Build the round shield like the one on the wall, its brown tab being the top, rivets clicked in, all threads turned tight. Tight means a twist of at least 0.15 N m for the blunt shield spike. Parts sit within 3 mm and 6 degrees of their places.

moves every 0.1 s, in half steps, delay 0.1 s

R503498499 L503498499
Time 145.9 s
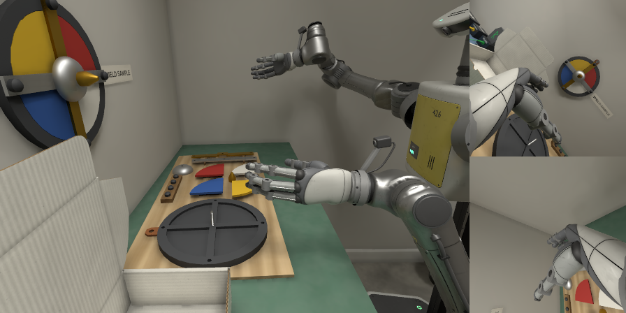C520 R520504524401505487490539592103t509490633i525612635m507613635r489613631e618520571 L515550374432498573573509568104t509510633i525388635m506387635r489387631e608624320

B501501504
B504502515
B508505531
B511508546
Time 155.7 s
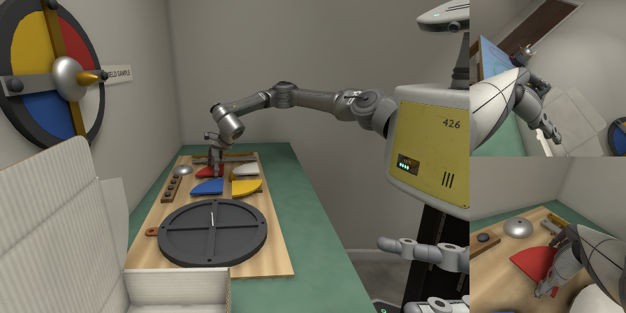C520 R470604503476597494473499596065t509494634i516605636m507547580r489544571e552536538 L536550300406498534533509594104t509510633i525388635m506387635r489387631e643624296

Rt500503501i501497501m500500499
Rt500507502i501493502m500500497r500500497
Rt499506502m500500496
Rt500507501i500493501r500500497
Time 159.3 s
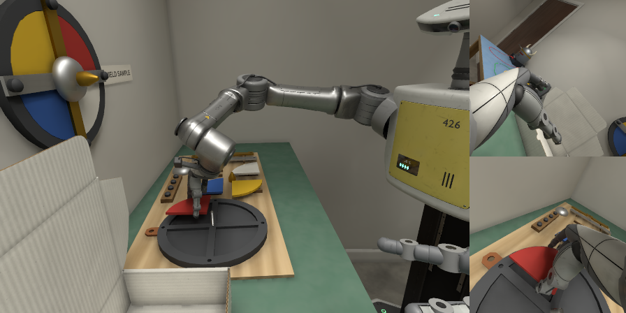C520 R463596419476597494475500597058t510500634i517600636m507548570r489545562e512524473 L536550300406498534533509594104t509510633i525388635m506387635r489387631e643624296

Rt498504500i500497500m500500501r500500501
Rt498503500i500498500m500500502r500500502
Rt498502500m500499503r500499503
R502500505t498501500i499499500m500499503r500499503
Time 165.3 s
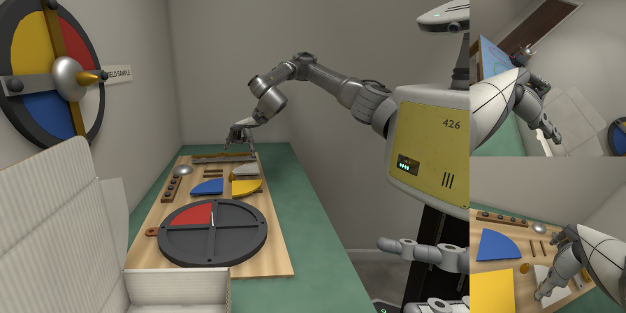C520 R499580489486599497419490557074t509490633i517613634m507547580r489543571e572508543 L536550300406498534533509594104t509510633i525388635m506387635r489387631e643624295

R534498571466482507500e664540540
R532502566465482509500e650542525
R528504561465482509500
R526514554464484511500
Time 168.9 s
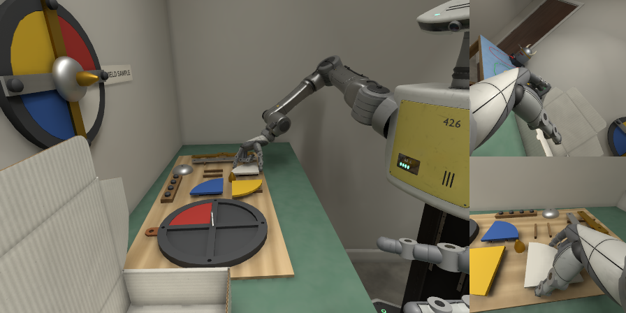C520 R507603503480582447407502537065t510495634i516606635m507547580r489543571e605514552 L536550300406498534533509594104t509510633i525388635m506387635r489387631e643624296

Rt500510501i500492501
Rt500508501i500492501m500500497r500500497
Rt500508501m500500497r500500497
Rt500507501m500500497r500500497
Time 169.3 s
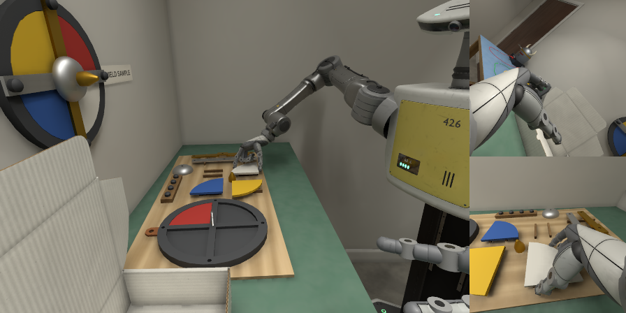C520 R507603503480582447407502537062t510498634i516605635m507547576r489543567e605514552 L536550300406498534533509594104t509510633i525388635m506387635r489387631e643624296

R503496499t500507501m500500497r500500497
R503484499t499507501m500500497r500501497
R503468499t499507501m500500497
R503458497501506498500t499507500i500493501m500501498
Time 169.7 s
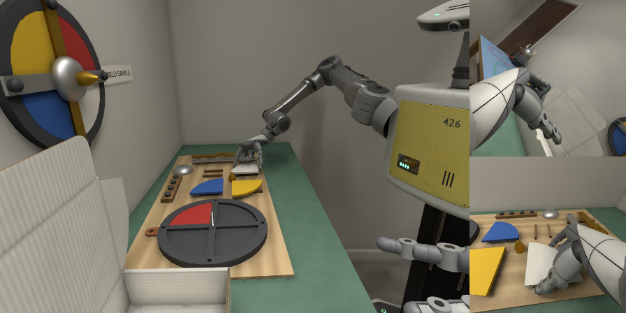C520 R507602503480582447407502537061t510498634i516605635m507547572r489544563e605514552 L536550300406498534533509594104t509510633i525388635m506387635r489387631e643624296

R504454495503512497500t499507500m500501498r500501499
R501440490506522494500t499506500
R502428484510532491500t499507501i500493501r500501499
R498440457510542491500t499507501i501493501
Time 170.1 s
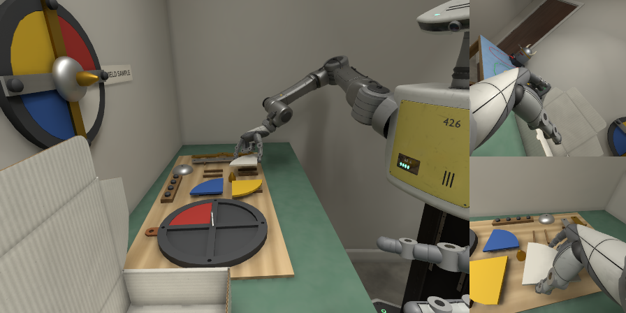C520 R507591502478584451412504548059t510500634i516603636m507548569r489545562e611514552 L536550300406498534533509594104t509510633i525388635m506387635r489387631e643624296

R491462429509548493500t499507500
R483480403510552497500t499507500
R481490390510552497500t499507500i500493501
R482496381510552497500t499506501
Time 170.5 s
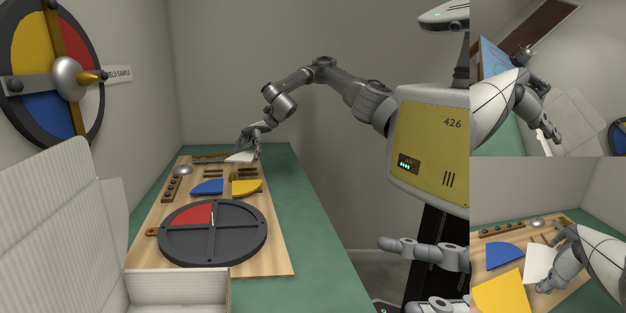C520 R504584488467588466433504575058t510501634i517602636m507548569r489546562e595513551 L536550300406498533533509594104t509510633i525388635m506387635r489387631e643624296

R485498380508552496500t499505501i500494501e257452370
R485498378507552498500t499504500i500496500m500500501r500500501
R485498378508550501500t499506500i500495500
R487500379505550504500t499507500
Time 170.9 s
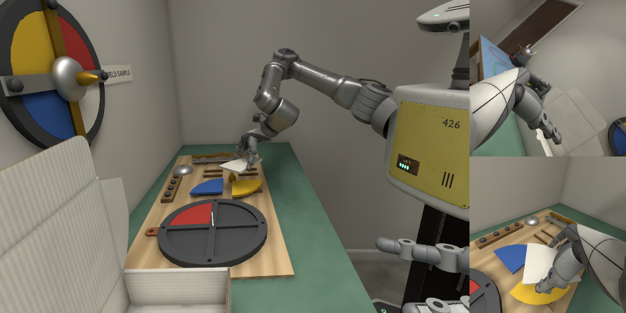C520 R500584465459589483465501594058t510501634i517602636m507548570r489546562e549504529 L536550300406498533533509594104t509510633i525388635m506387635r489387631e643624296

R489502380502550507500t499506500i500494501e378500317
R489502382499550510500t498505500i500495501m500500501e412486310
R486500383500550513500t498503500i500496501m500500502r500499501e442470310
R487500387499550515500t498502500i500497500m500499503r500499502e467468315
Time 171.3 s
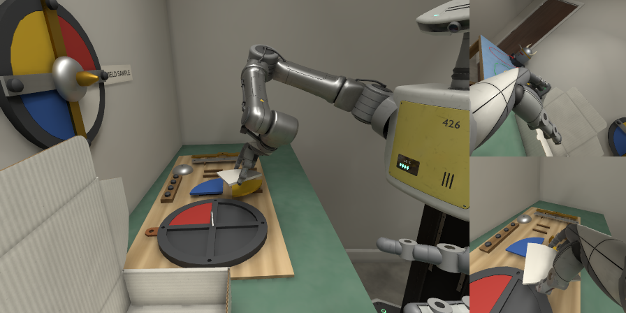C520 R497584441451587501501499600057t511501634i517601636m507548571r489546563e523502491 L536550300406498533533509594104t509510633i525388635m506387635r489387631e643624296

R486504394499548515500t498502500i500498500m500499503r500499503e486476328
R488522413499538510500t499502500m500499503r500499503e494496360
R491540440497524508500t499502500m500500503r500499503e491524404
R495554471497512503500t499502500i500499500
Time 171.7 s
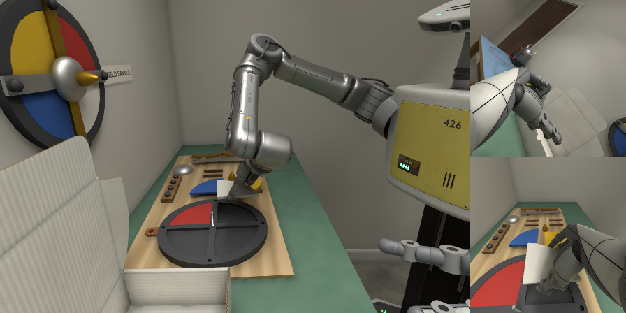C520 R494587421446582518532500595057t510500634i517601635m507547575r489544566e518498456 L536550300406498533533509594104t509510633i525388635m506387635r489387631e643624296

R499554491t499502500m500500502r500500502
R502536501t499501500
R501512503t499501500m500500501
Rt499501500m500500501r500500501
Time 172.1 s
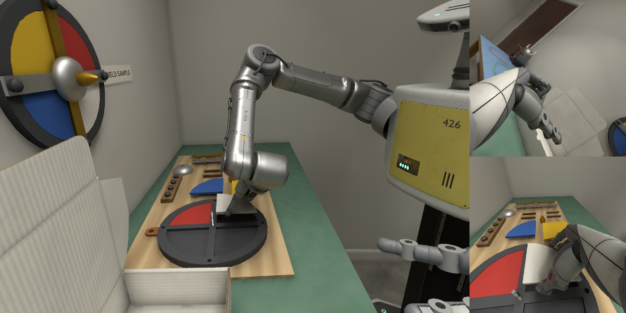C520 R493596419446582519535501594057t510500634i517602635m507547577r489544568e516505448 L536550300406498534533509594104t509510633i525388635m506387635r489387631e643624296

Rt499501500
Rt499501500
Rt499502500
R501500504t499502500
R500500506t500502500
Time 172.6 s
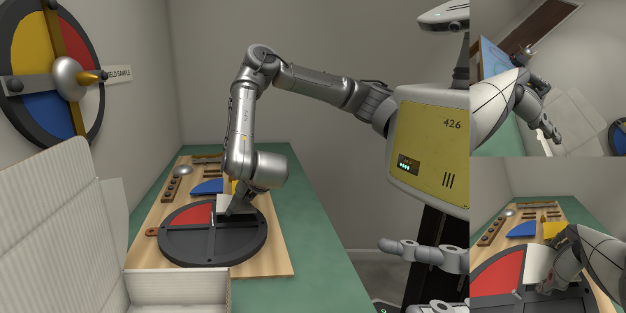C520 R493596419446582519535501594058t510500634i517602635m506547578r489544569e516505449 L536550300406498534533509594104t509510633i525388635m506387635r489387631e643624296

Rt500501500
hold
Rm500500501
hold
R503502503
R507512505500498500500
R511522506
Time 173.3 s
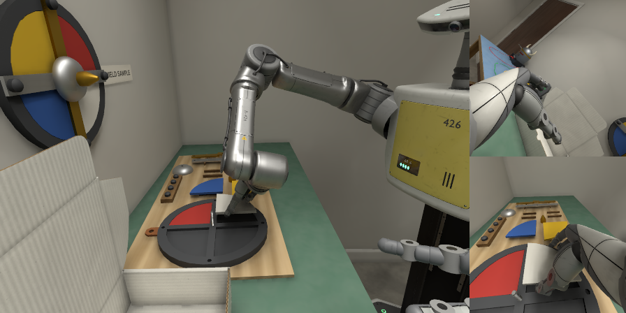C520 R493597419446582519535501594058t510500633i517602635m506547578r489544569e516505449 L536550300406498534533509594104t509510633i525388635m506387635r489387631e643624296

R508524503500498500500
R504518501i500499500
R501508503t500501500i500499500
R501502503t500499500i500501500
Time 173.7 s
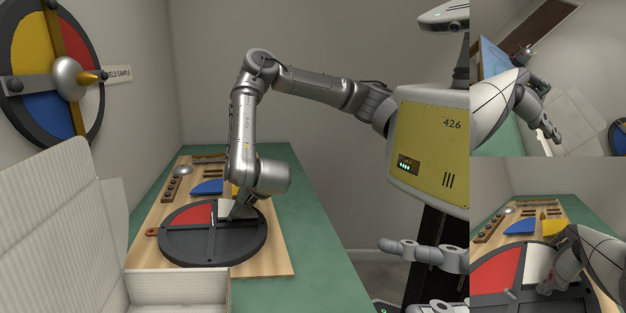C520 R494601420446582518534501594058t510500633i517602635m506547579r489544569e515508448 L536550300406498534533509594104t509510633i525388635m506387635r489387631e643624296

hold
Rt500499500i500501500
Rt500498500i500501500
Rt499495500i500504500
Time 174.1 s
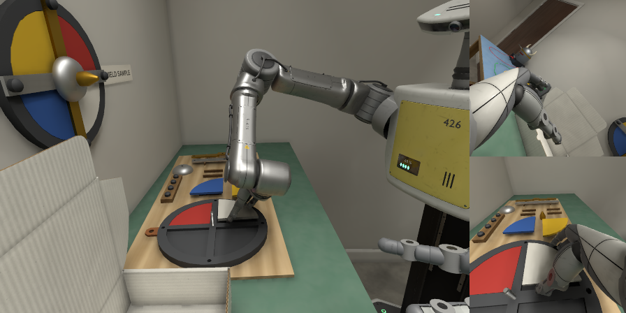C520 R494601420446582518534501594060t510499633i516604635m506547579r489544569e515508448 L536550300406498534533509594104t509510633i525388635m506387635r489387631e643624296

Rt499491500i500508500m500500501r500500501
Rt498489498i500508499
Rt499494499i500504499m500500501r500500502
Rt500499500
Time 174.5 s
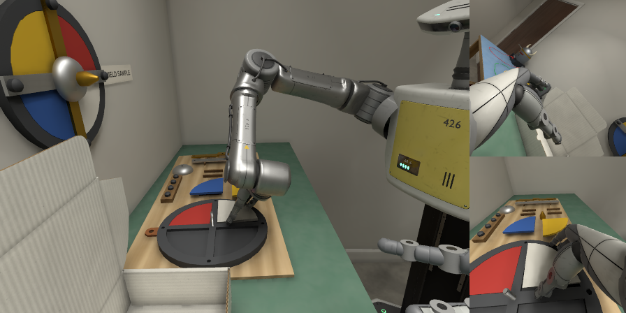C520 R494602420446582518534501594073t509490633i516612634m506547579r489544570e515508448 L536550300406498534533509594104t509510633i525388635m506387635r489387631e643624296

Rt500502501
hold
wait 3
R500498500
R495498496
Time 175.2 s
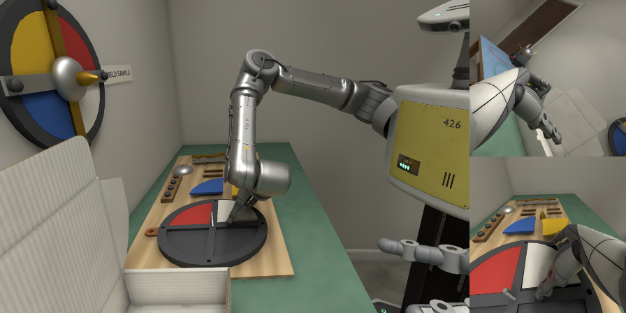C520 R494601420446582518534501594074t509489633i516612634m506547580r489544571e515508448 L536550300406498534533509594104t509510633i525388635m506387635r489387631e643624296

R492498493
R491500490
R491498490
R495496496
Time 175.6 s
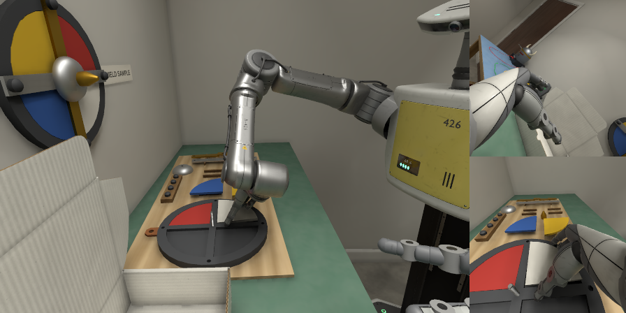C520 R492601418446582518534501594074t509489633i516612634m506547580r489544571e515509447 L536550300406498534533509594104t509510633i525388635m506387635r489387631e643624296

R498488499
R501474503
R501458503
R501446503
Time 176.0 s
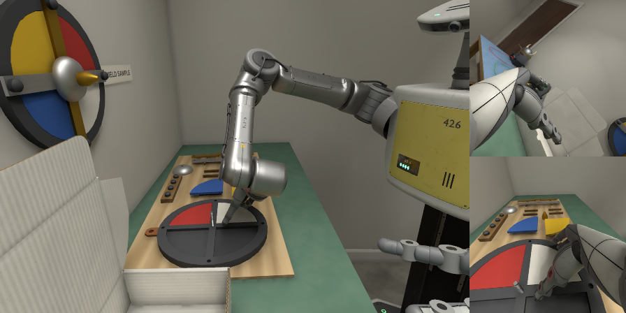C520 R491599417446582518534501594074t509489633i516612634m506547580r489544571e515507447 L536550300406498534533509594104t509510633i525388635m506387635r489387631e643624296

R501450503
R501470503
hold
hold
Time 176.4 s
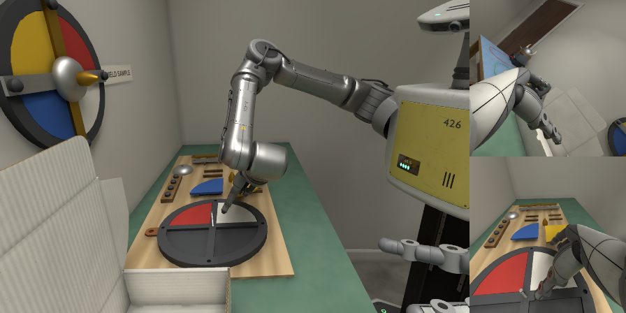C520 R491590417446582518533501594074t509489633i516612634m506547580r489544571e517501449 L536550300406498534533509594104t509510633i525388635m506387635r489387631e643624296

hold
hold
hold
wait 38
R492476516496492488500
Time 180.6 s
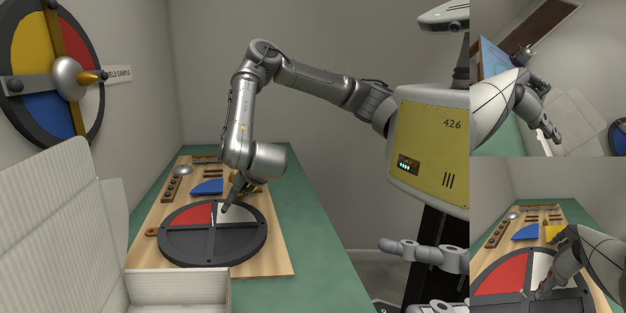C520 R491590417446582518534501594074t509489633i516612634m506547580r489544571e517502449 L536550300406498534533509594104t509510633i525388635m506387635r489387631e643624296

R482452534493484476500
R467444558493474476500
R458456578495468483500
R449474590496466492500e525472604
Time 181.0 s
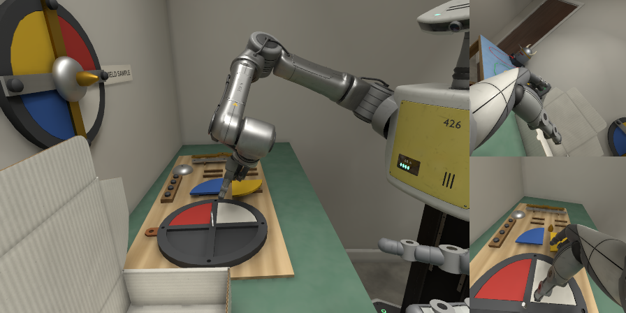C520 R486582425456589508520501598074t509489633i516612634m506547580r489544571e519496461 L536550300406498534533509594104t509510633i525388635m506387635r489387631e643624296

R446488593499468497500e527482598
R447494585504472482500e520498577
R448496575513476462500e508510549
R449498567519480445500e496518518
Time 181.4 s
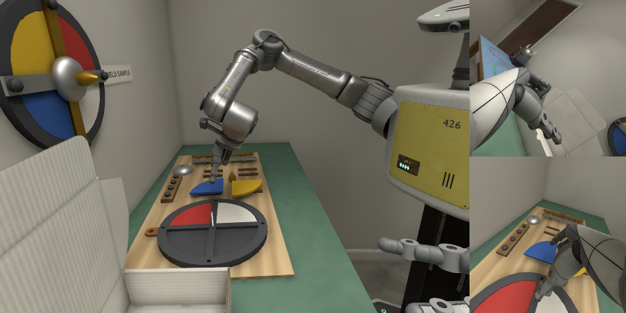C520 R476580442465594500499500600074t509489633i516612634m506547580r489544571e524492482 L536550300406498534533509594104t509510633i525388635m506387635r489387631e643624296

R450500563522482438500
R456504554522482436500
R462510548521482435500
R468520537514484435500
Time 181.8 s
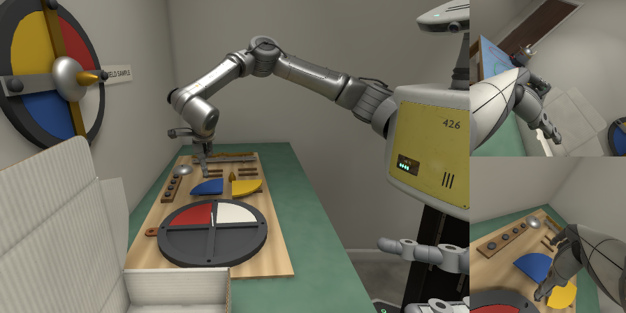C520 R467581455508599512483489598074t509489633i516612634m506547580r489544571e522497482 L536550300406498534533509594104t509510633i525388635m506387635r489387631e643624296

R472528531509488438500
R479530522507492445500
R486526514505494455500
R495516507503496473500
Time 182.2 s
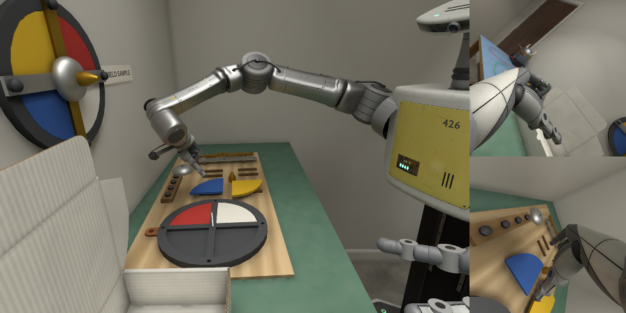C520 R463586461547586520472493596074t509489633i516612634m506547580r489544571e515509472 L536550300406498533533509594104t509510633i525388635m506387635r489387631e643624296

hold
hold
hold
hold
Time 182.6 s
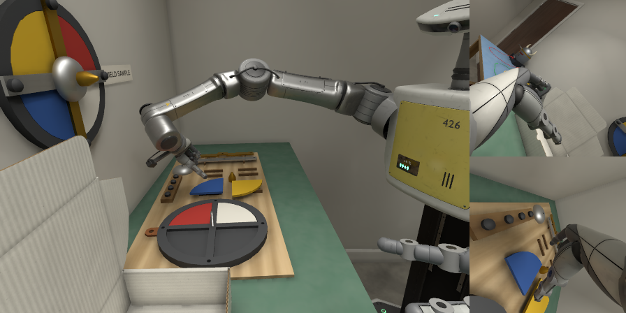C520 R463587462554582522470495595074t509489633i516612634m506547580r489544571e513514468 L536550300406498534533509594104t509510633i525388635m506387635r489387631e643624296

hold
hold
R502498501
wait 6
R513516505
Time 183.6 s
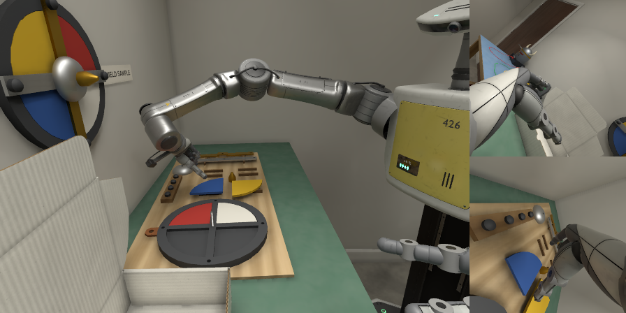C520 R463587462553582522470494595074t509489633i516612634m506547580r489544571e513514468 L536550300406498534533509594104t509510633i525388635m506387635r489387631e643624296

R526534509
R533546514
R531548513
R524548510498502499500
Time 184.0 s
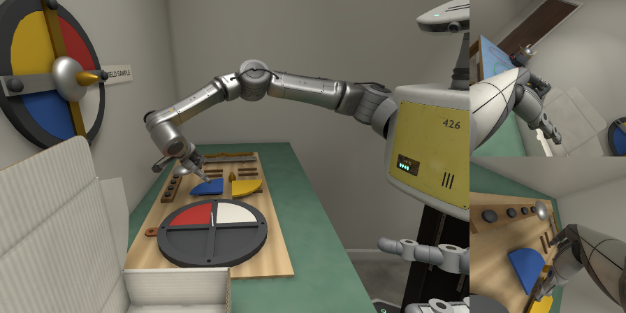C520 R467593463553582522470494595074t509489633i516612634m506547580r489544571e513515471 L536550300406498534533509594104t509510633i525388635m506387635r489387631e643624296

R515544505
R508538503
R506530500
R504516501
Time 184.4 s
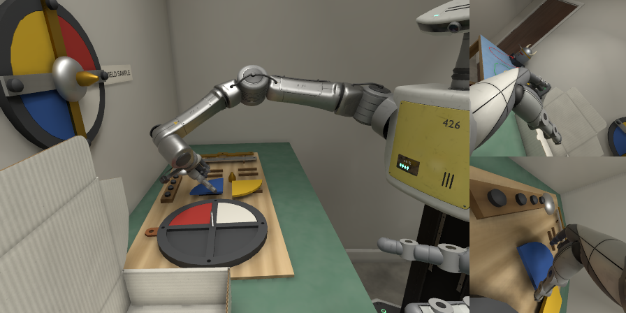C520 R470602464554582521471495595074t509489633i516612634m506547580r489544571e513519473 L536550300406498534533509594104t509510633i525388635m506387635r489387631e643624296

hold
hold
R502498501t501504501i500493502
Rt501507501i500490502
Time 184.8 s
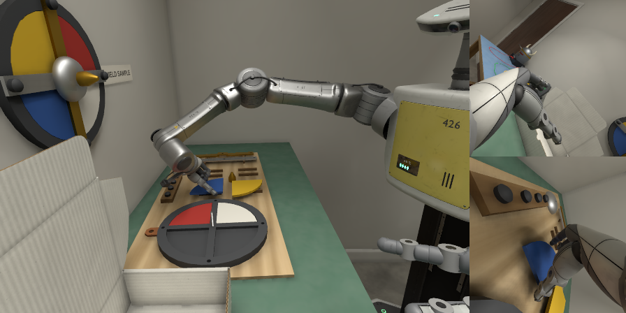C520 R470605465554582521471495595074t509489633i516612634m506547580r489544571e512521473 L536550300406498534533509594104t509510633i525388635m506387635r489387631e643624296

hold
Rt501504500
Rt500504501i500497501
Rt500508502i500493502m500500497r500500497
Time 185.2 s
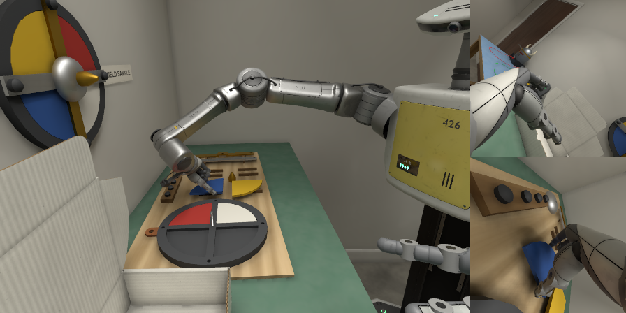C520 R470605464554582521471495595065t509494633i516605635m506547580r489544571e512521473 L536550300406498534533509594104t509510633i525388635m506387635r489387631e643624296

Rt500507502
Rt500507501i500492501m500500496r500500497
Rt500507501m500500497r500500497
Rt500507501m500500497r500500497
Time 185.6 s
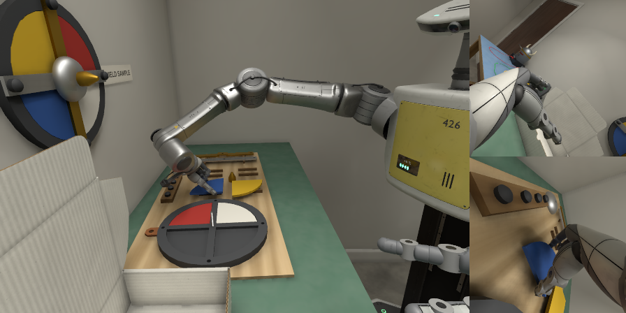C520 R470605464554582521471495595063t510496634i516604636m506547576r489544568e512521473 L536550300406498534533509594104t509510633i525388635m506387635r489387631e643624296

Rt500507501m500500497r500500497
Rt500507501m500500497r500501497
Rt500507501m500500497r500501497
Rt499507501m500501498
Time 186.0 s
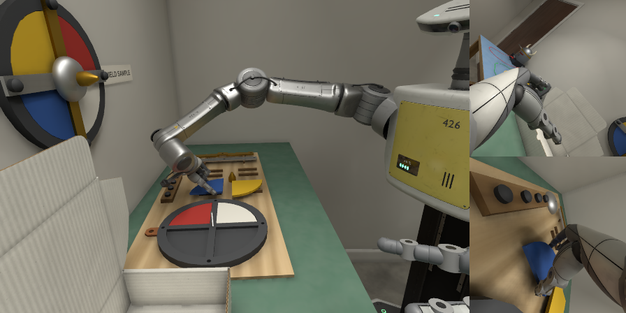C520 R470605464554582521471495595062t510496634i516603636m507547572r489545563e512521473 L536550300406498534533509594104t509510633i525388635m506387635r489387631e643624296

Rt499506501m500501498r500501498
R504496501t499506501
Rt499506501
R502498501t499506501
Rt499506501
